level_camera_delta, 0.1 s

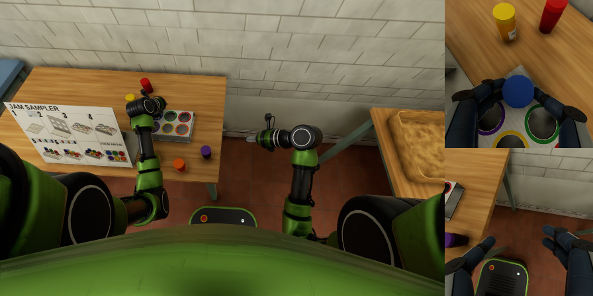R 148 654 348, -12 84 53, 98 1 20, 76, tips 0 -47 145, 12 46 147, -12 46 147. L -332 743 531, -38 85 36, 73 4 68, 39, tips 0 27 144, 12 -28 146, -12 -29 146. Base. Camera 821, 0 91 41, 100 0 0

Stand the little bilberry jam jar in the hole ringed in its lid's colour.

R500500500500500500501t500500500i500500500m500500500 L501507500500500500485t500481494i500516495m500519495 B500500500
